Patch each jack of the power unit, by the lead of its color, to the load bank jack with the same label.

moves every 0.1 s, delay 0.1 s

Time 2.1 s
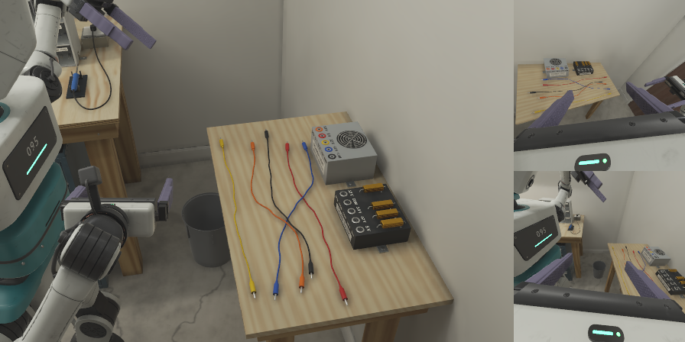C540 R442650424495539592600505503128e402682341 L437624509576552462485457411128e359631591

hold
B504500503
B513500512
B525501524
L503501501 B537501536
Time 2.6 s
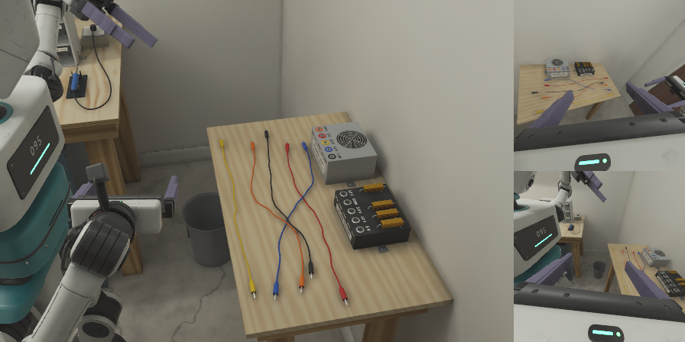C540 R446650426493539592600505506128e406682342 L438624511577552464487457411128e360631591

R503501501 B547502545
B555502552
R501500501 B560503557
B563504560
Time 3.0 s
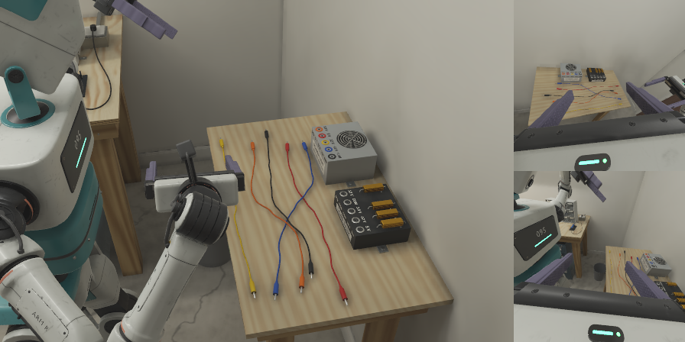C540 R472650440480539590598505520128e441682350 L452624523582552475500457410128e362631592

B562504560
B559503557
R499500500 B554502552
B546502544
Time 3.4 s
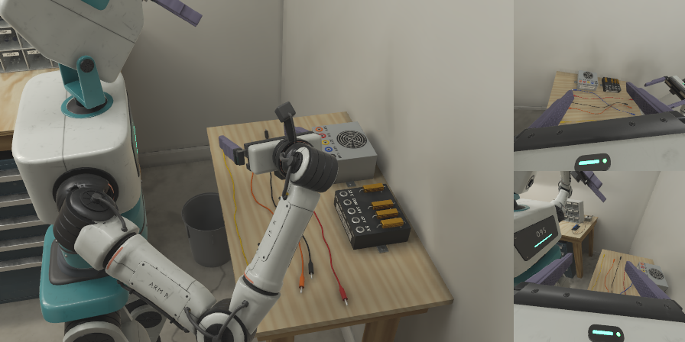C540 R501650463464539585593505537128e486682369 L466624541585552490516457411128e365631592

B536502535
B525501524
B512500512
L499499498
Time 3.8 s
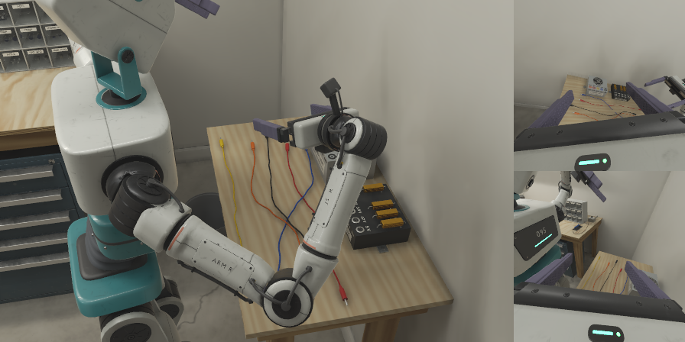C540 R514650478456539581589505546128e513682385 L473624552585552498525456414128e367631593

R498499498
hold
hold
hold
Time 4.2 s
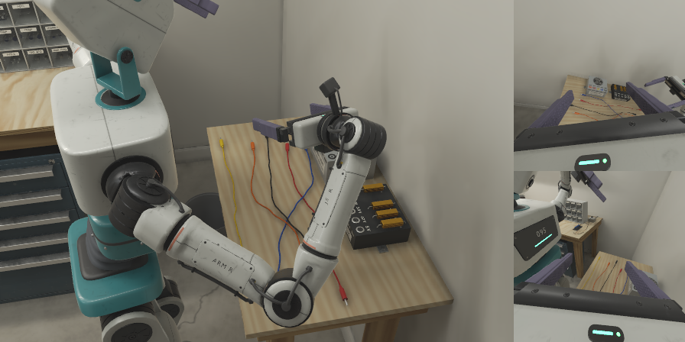C540 R514650477456539581589505546128e513682385 L472624551585552498525457413128e367631593

hold
hold
Le497498497
Le491496493
Le487495490
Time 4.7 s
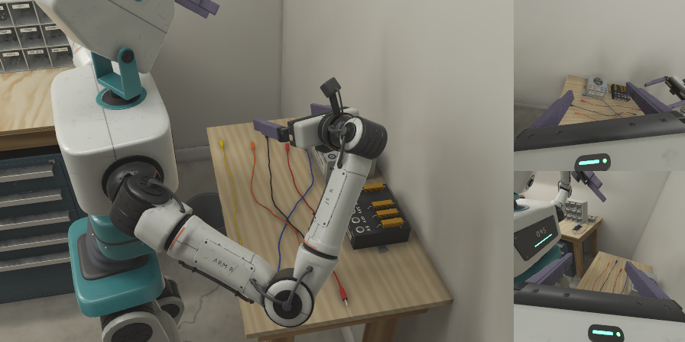C540 R514650477456539581589505546128e513682385 L472624551585552498525457413128e366631592

Le486494488
R500501500500500500460 L500500501500500500460e486494487
R501508499496501499460 L501498508500502498460e495507499
R503518498491502498460 L503496517499504497460
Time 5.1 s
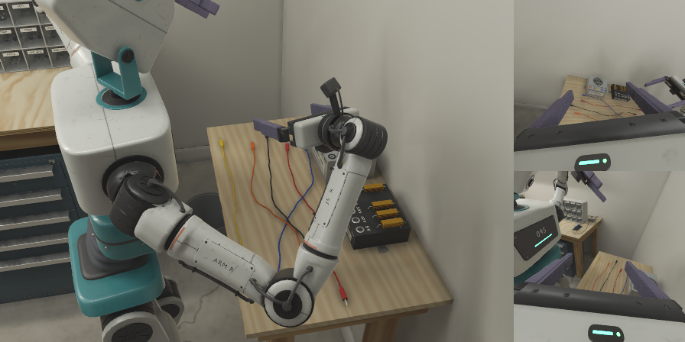C540 R514650477456539581589505546128e513682385 L472624552585552498525457413128e361628587

R505526497486502497500 L506500526499506496460
R506532495483502496460 L510504529500507496460
R506533494481503495460 L515509526501508497460
R506534492481503495460 L519514522502509498461e556551528
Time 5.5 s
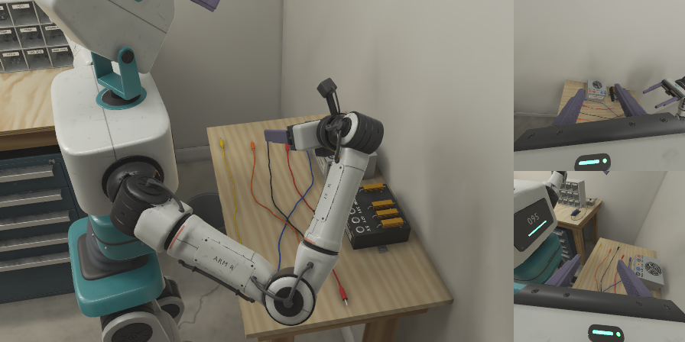C540 R516661476460555573590509542088e514679384 L475624561588547490515455412063e368643597

R507533491481503495460e502486496 L523521516504510500500
R507532490481503495460e502483495 L526526512505511502500
R506530488482503495460e502481496 L527529504506512503500e522517504
R506529488482503495476e502480496 L529532497507513503500e524513503
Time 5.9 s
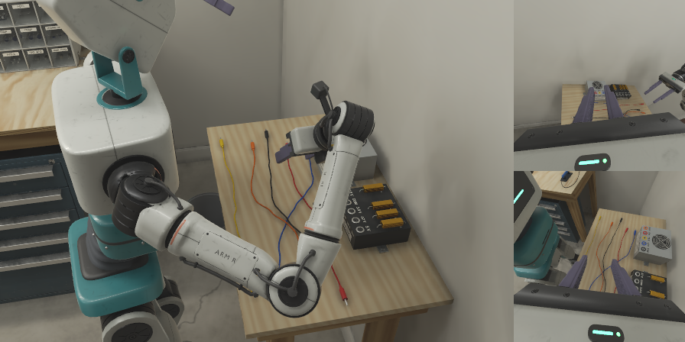C540 R519676472468577556593513534048e515673383 L485633569585548478500459409024e387660605

R507528488482503495500e503480499 L531534491509514504500e532513503
R506526488483503496500e503483502 L531535486510514505500e539510502
R506523488484502496500e504484503 L528535483511514505500e540509499
R505521488485502496500e504485505 L524534481512514505500e539509497
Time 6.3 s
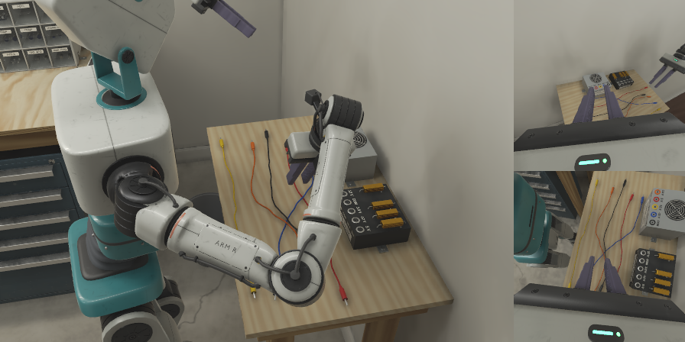C540 R521688467476591534595515526024e516665383 L498647565576557467482470406024e401666607

R505519489486502496500e503486504 L521534480512514506500
R504517489487502496500e504486507 L518533480512513506500
R504516490487502497500e504487506 L516532480512513505500
R504514490488502497500 L514531481512513505500
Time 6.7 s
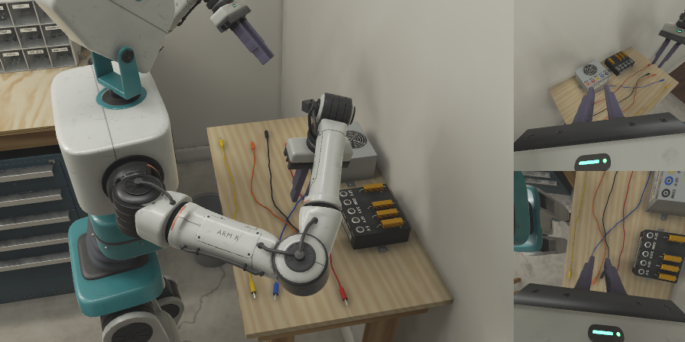C540 R524697461483598514597514520024e517659385 L508662557562569464464485408024e419670605

R504513490488502497500e502487507 L511531483513512505500
R503514490489502497500e502483507 L509531484514512506500
R504512492489502497500e503486509 L507529486513512506500
R503511492489502497500e503487510 L505528488513512505500
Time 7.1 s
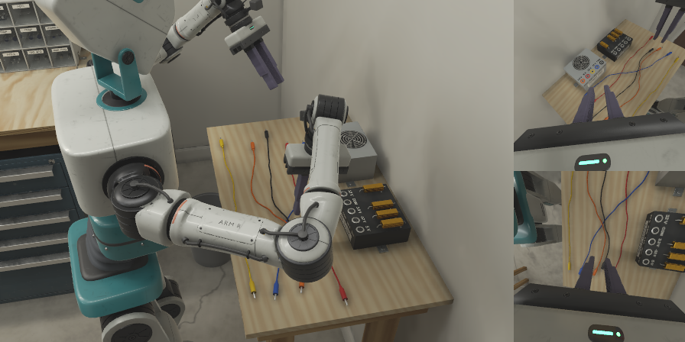C540 R525703457487599496598513514024e519653388 L513676549549581468447498415024e432671601

R503510491490501497500e502487509 L504530491514512505500
R503509491490501498500e502487510 L503529493514511506500
R503509492490502498500e502487511 L501527494514511506500e515492493
R502509493491502497500e502487512 L500527496514511506500e513489495
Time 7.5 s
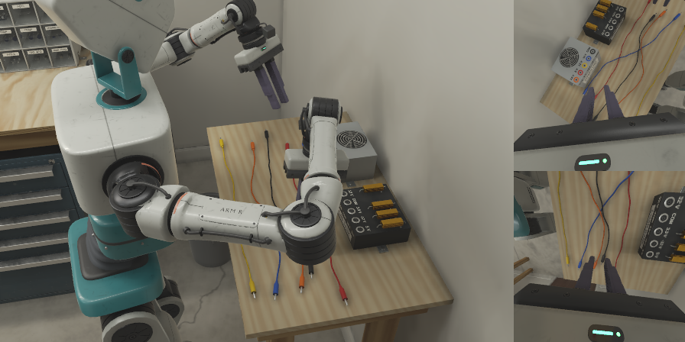C540 R527707453491598480599511510024e520647393 L515689545536590478432509427024e441671596

R502508493491501497500e501486512 L499526500514511506500e512491494
R502508492491501498500e501486514 L498525502514511507500e512489494
R502507492491502498500e501487515 L498524505515510507500e511487495
R502506493491502498500e501488516 L497523507515510506500e510486495
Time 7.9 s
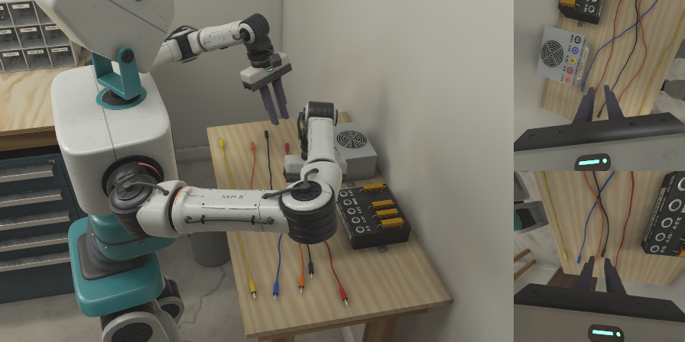C540 R528711450494594467599509506024e521641398 L515701544524597493419516443024e447667594

R502507493491501497500e500488517 L496522509515510506500e508487494
R502507493491501497500e501492516 L495521512515509507500e509485494
R502507494492501498500e501495516 L495519515515509508500e509481494
R502506494492501498500e501497516 L495517517515509508500e508483494
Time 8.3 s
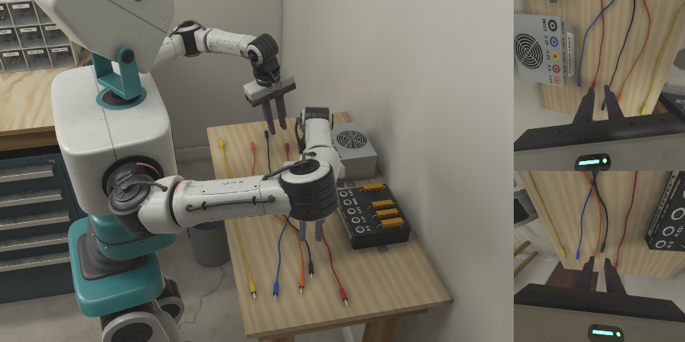C540 R529714447497589454600505503024e521637405 L513711548514598513410518460024e451660591

R501505494491501498500e501497516 L494515519515508507500e508485493
R501505494491501498500e501497517 L494513521515508507500e508486493
R502506494492502498500e501500516 L494512523515508508500e508485492
R501505494492502498500 L493510525515507509500e508483491
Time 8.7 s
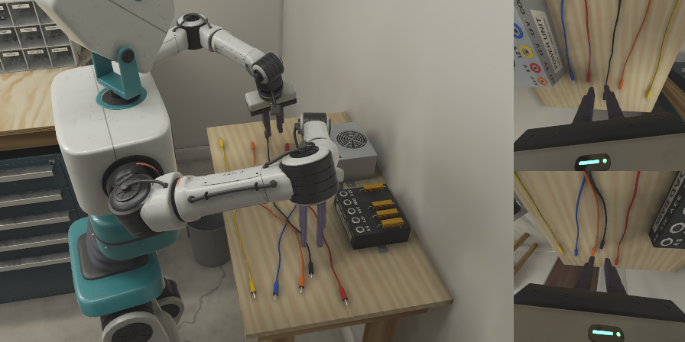C540 R529717444498582442600503501024e521635413 L510718557506594534404515476024e455653588

R501506496494501498500 L493507527516506509500e508482490
R501508499 L493505529516506509500e508483489
R500509500 L494503526514506508500e506486491
R500507500 L494501522511504506500e505491493
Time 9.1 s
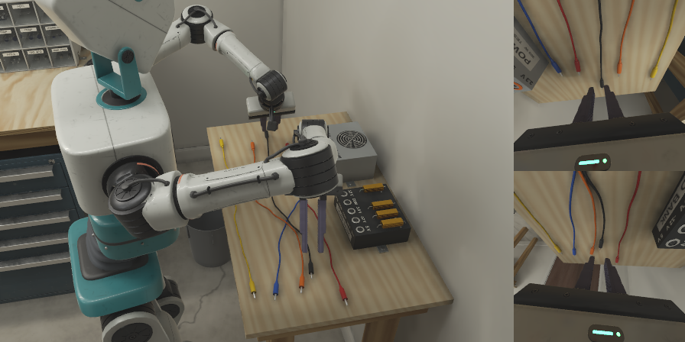C540 R530720442499577436600500499024e522637418 L507721569498583555401505488024e458646584

R500504500 L496500513507502504500
L499500505
hold
hold
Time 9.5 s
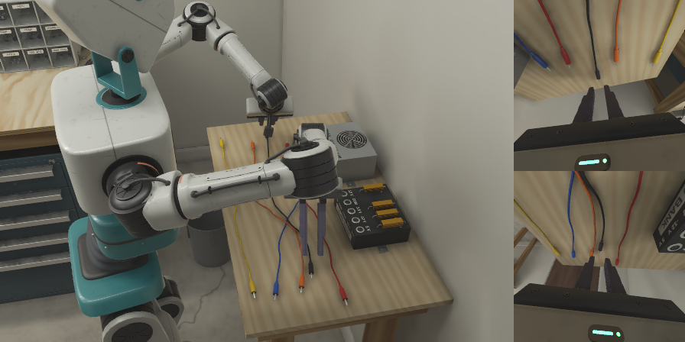C540 R530722442499577436600500499024e522638418 L506722575495577564400500493024e460644582

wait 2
R500509500500500500493 L499507500
R501519499 L499513500
R501522499 L500515500
R501518499 L501513499
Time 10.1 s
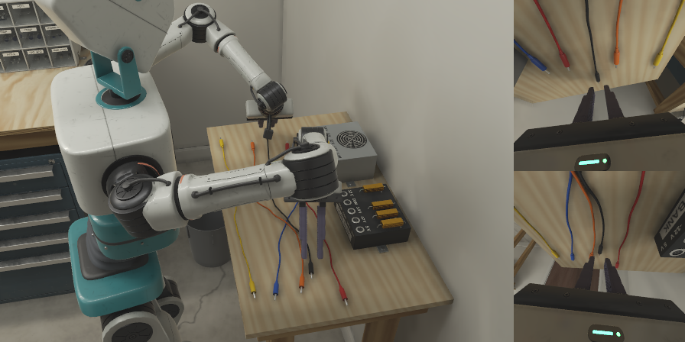C540 R530726442499577436600500499024e523640419 L505724575495577564400500493024e460645582

R500512500 L500510499
R501506501 L500509500
R502503500 L500509500
R503501500 L500508500
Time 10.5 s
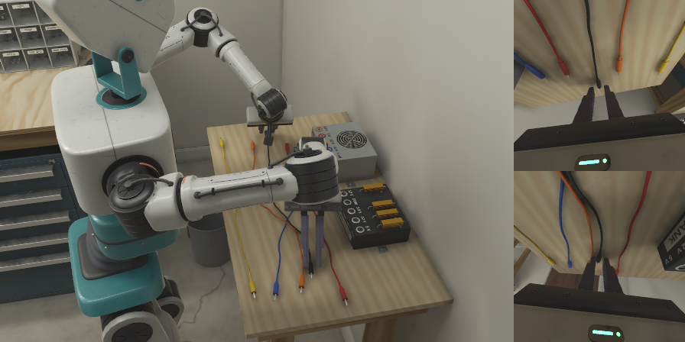C540 R530731442499577436600500499017e523643420 L505729575495577564400500493024e461648581

R502502500 L500507500
R501503500 L500506500
R500503500 L500504500
R500503500 L500502500
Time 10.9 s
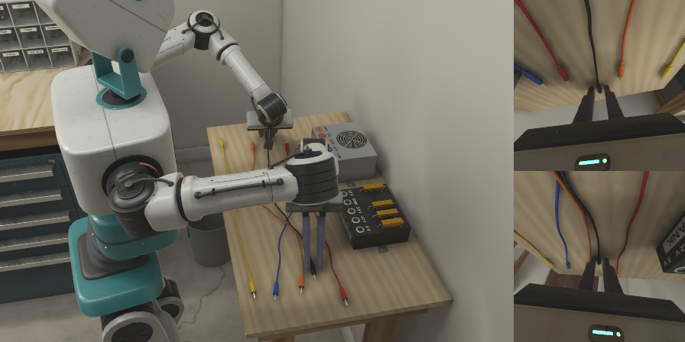C540 R531732442499577436600500499017e523644420 L505733575495577564400500493024e462650581

hold
hold
hold
hold
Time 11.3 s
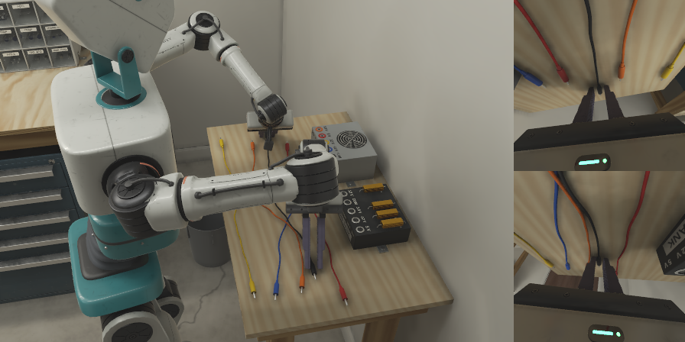C540 R531733442499577436600500499017e523645420 L506733575495577564400500493024e462650581

R500500500500500500483 L500501500500500500476
hold
hold
hold
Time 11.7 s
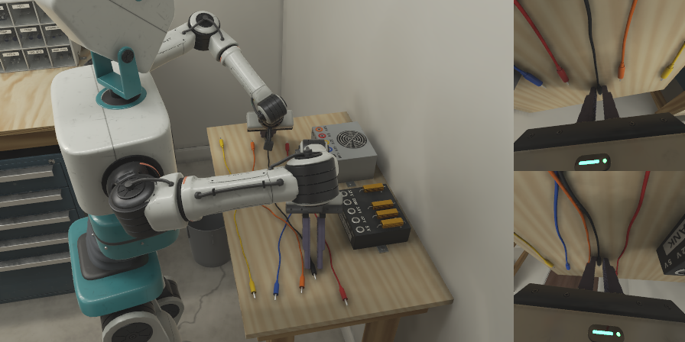C540 R531733442499577436600500499017e523645420 L505733575495576564400500493011e462650581

hold
hold
R501499500 L500499501
R501492500 L500492500
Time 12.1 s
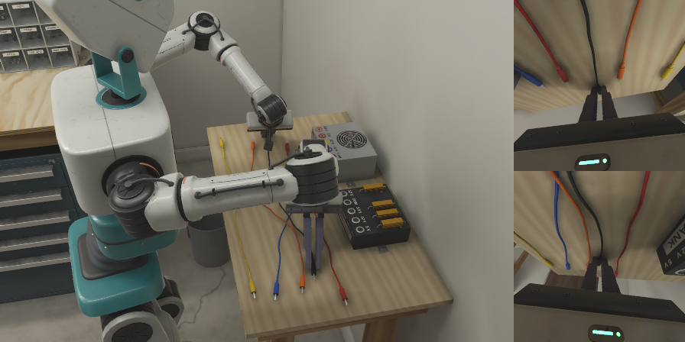C540 R531733442499577436600500499011e523645420 L505733575495576564400500493011e462650581

R500483500501501499500 L500482500499499499500
R500472501505503497500 L501470499496496496500
R501465502508506494500 L502462498493493492500
R504462503510508492500 L505458497491491490500
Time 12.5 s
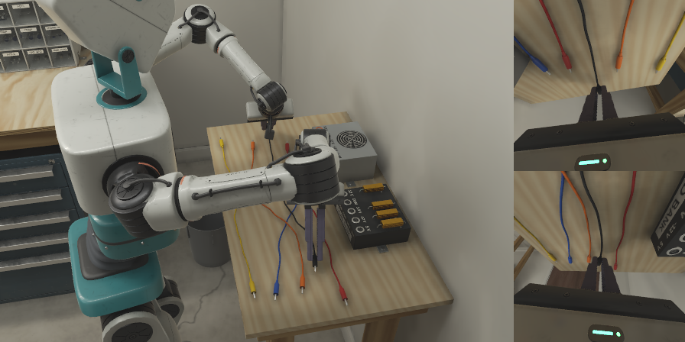C540 R532724442500580440600497496011e523640416 L506723574496579561401504489011e459646583

R507462504511509492500 L509459496490490490500
R511464504511509492500 L513462495489489490500
R513468504511508492500e489482477 L515466495489490489500
R514473504512508491500e489485478 L516471495490490489500
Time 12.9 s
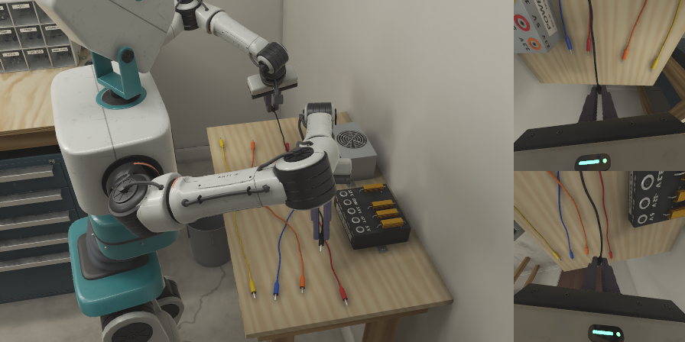C540 R535708444504589454597486481011e519630405 L510706572502588547405517472011e452638588

R515476505512509491500 L518474494490490489500
R517479505512509491500 L520477493490490489500
R517481504511508491500 L520479493490490489500
R517483504511508491500 L519482493489490489500
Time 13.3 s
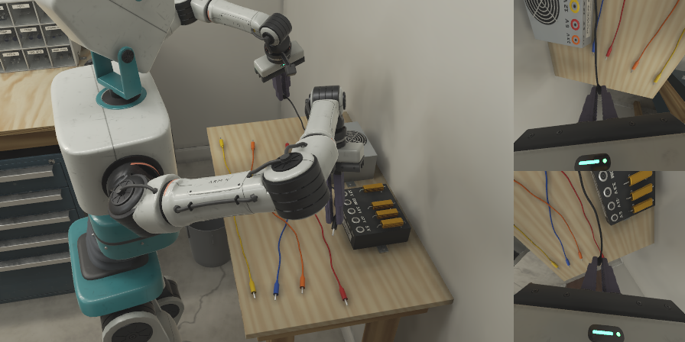C540 R542697446511595470591478465011e514625395 L518695570511593534415526455011e449635589

R517486505512509491500 L519485492489490489500
R516489505512509491500 L519489492490490489500
R516491504512508491500 L519491492490490489500
R514493504512508491500 L518492492489490489500
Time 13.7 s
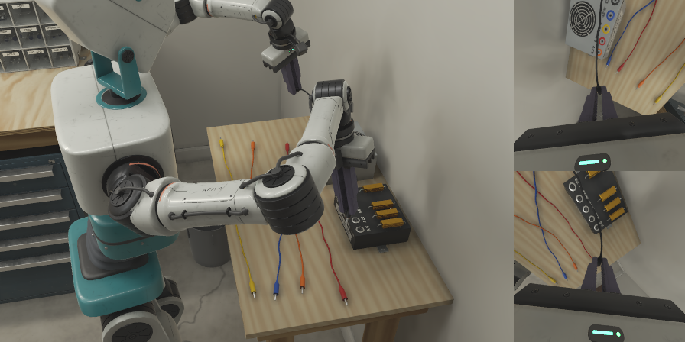C540 R548692448520597484584474451011e511625387 L526689567520595523426530440011e448635590

R513495505512508491500 L516494491489490489500
R512497507512508491500 L515497488490490489500
R509498510512508491500 L514499485490490489500e494503505
R506499514512509492500 L513500479489490488500
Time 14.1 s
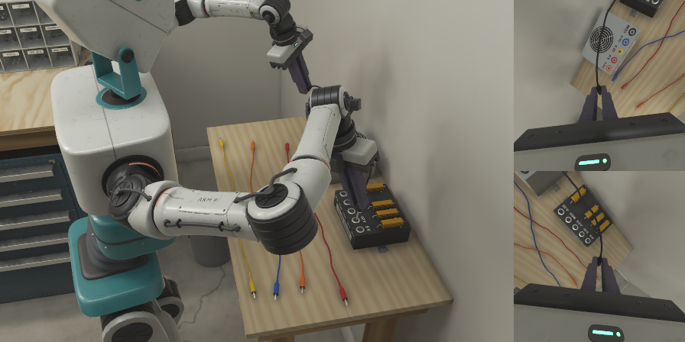C540 R555690451534594500571474435011e509628380 L534686562535593511444530423011e446637592

R503500519512509491500 L511499474489490488500
R499501524512509491500e500499501 L509500469489490489500
R497501528512508491500e502497506 L508500464490490489500
R495503532512508491500e506498512 L507503461490490489500
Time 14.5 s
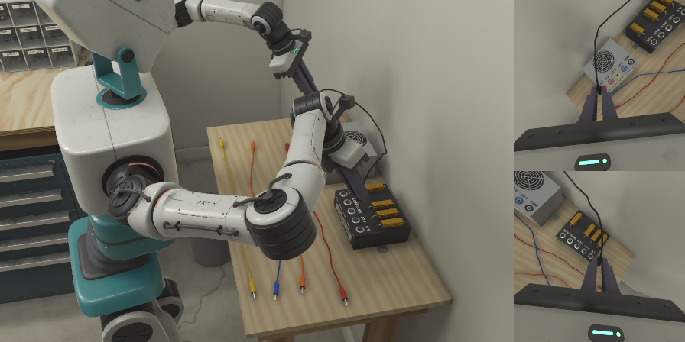C540 R555690460547588511558479422011e508629378 L538686550550587503462525411011e445639593

R494508533513508492500e508499516 L507506461489490489500
R494513533513508492500e510500520 L508510462489490489500
R495517532512509491500e514504525 L507513463489490489500
R496521530512509491500 L507516467489490489500
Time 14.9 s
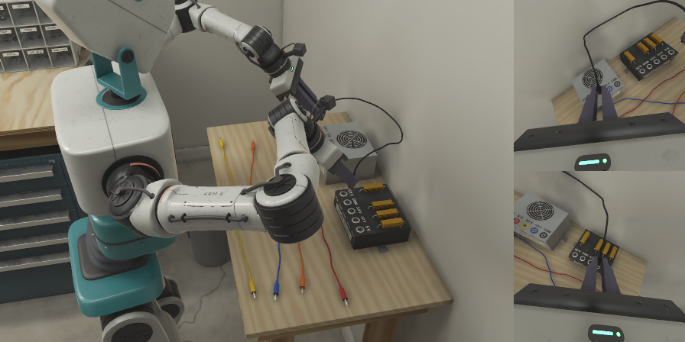C540 R553694474560578520546487412011e511628385 L542690532564577499480515403011e449642591

R497524526512508491500 L507518473489490490500
R501527519511507492500 L508521482490491491500
R505529512509506494500 L509523489492493492500
R508525508506503497500 L510520495496496495500
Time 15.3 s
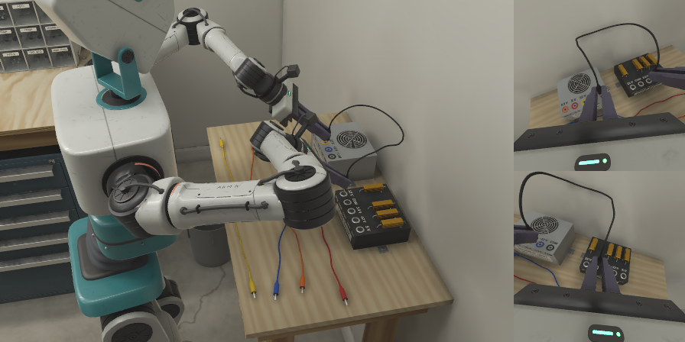C540 R552705484571566524534498406011e519634398 L545698522575566498495502400011e455650588

R509519504502501499500e504510508 L510514499
R506510502e502504504 L506507500500500500500
Re501502500
hold
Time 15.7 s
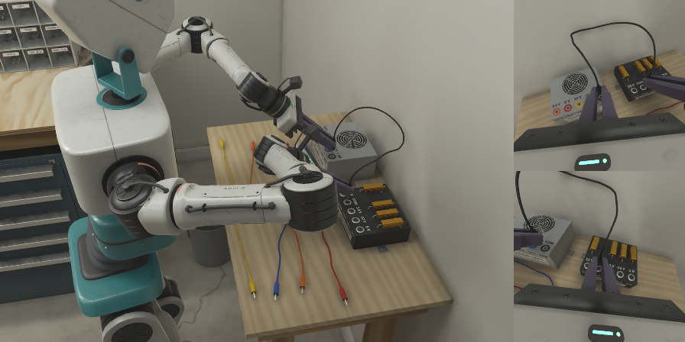C540 R555712486573564525532500405011e521640401 L549703521577564498498500400011e457655586

hold
R499502498 L500503501501501499500
R498504497500500499500 L499506501502502499500
R499507498 L499508501
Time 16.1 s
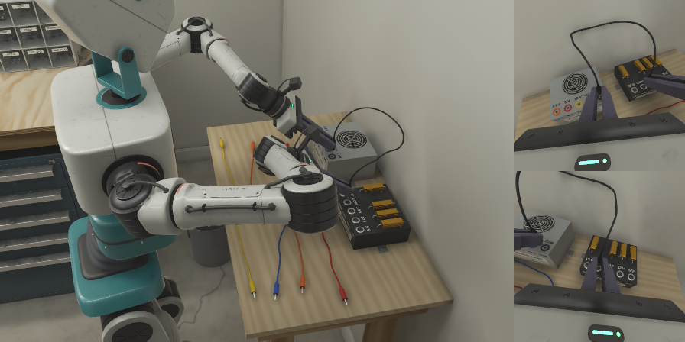C540 R555712486573564525532500405011e521641401 L548704522577564498497501400011e457656586

R500508500 L500509501
R500509500 L500510500e501503499
R499510500 L500511500e502501499
R499513500499500501500 L499513501e500504499
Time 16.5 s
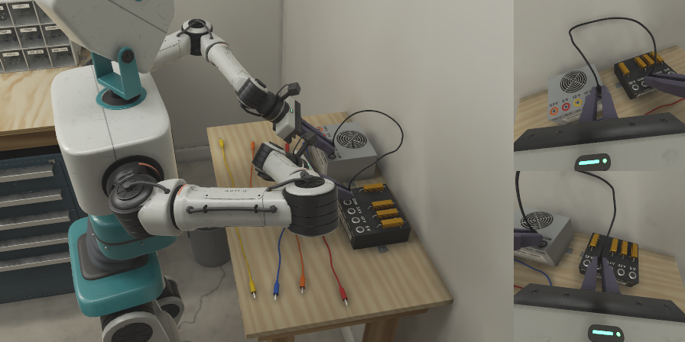C540 R555716485573563525532500405011e522643401 L548708521578563498496502400011e457657587

R499516500498500503500 L499516501500500503500
R499515499e501502503 L499517501
R498516499 L498519501
R498516499499500504500 L498519501
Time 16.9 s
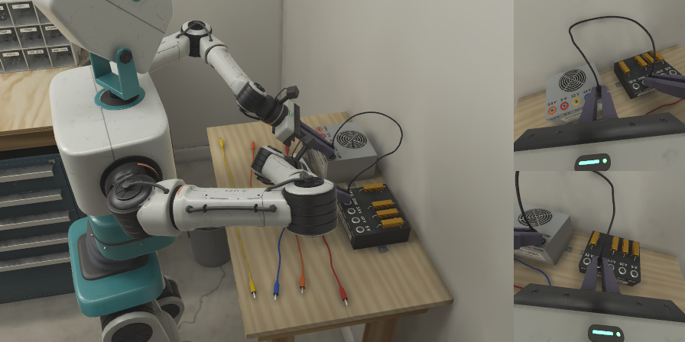C540 R555718486574562525532500405011e522644403 L548709521579562498495502400011e457659587

R498515499 L498519501500499506500
hold
hold
R498508499 L498510501500500504500
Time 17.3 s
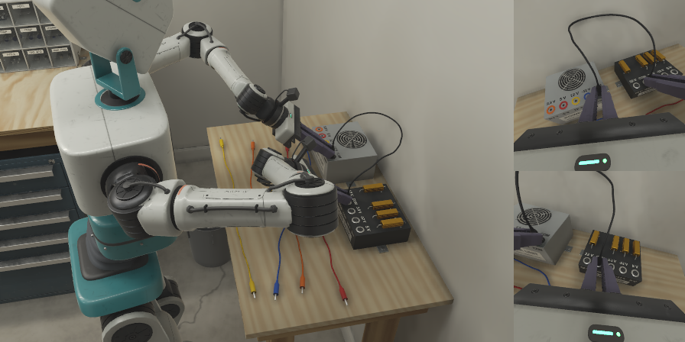C540 R555719486574562525532500405011e522645403 L548710521578562498496502400011e457659586

R499505499 L499505501
R499502499499500502500 L499502501500500503500
R500499499 L500499501501500501500
R500499500500500500500
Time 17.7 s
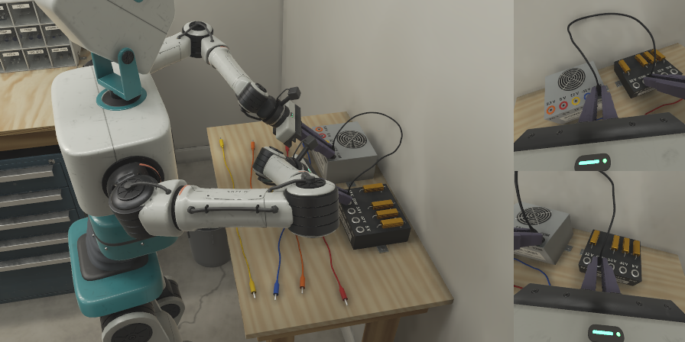C540 R555719486573563525532500405011e522645403 L549710521577563497496501400011e457659586

hold
hold
R500499500499500500510 L500499501500499500510
hold
hold
